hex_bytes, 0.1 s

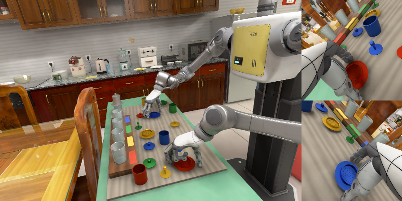R -29 456 930, -2 100 -1, -80 -2 -60, 95, tips 10 -4 134, 26 106 136, 7 107 136, -11 43 71. L 80 456 495, -2 100 1, 96 2 -28, 95, tips 10 4 134, 26 -107 136, 7 -107 136, -11 -44 71. Base. Camera 485, -4 37 93, 99 11 0

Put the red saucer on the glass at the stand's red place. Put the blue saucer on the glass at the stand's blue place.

8017FF81180080080016380080080080080080080080080080080080080180180E800800800152800800800800800800800800800800800800800800800
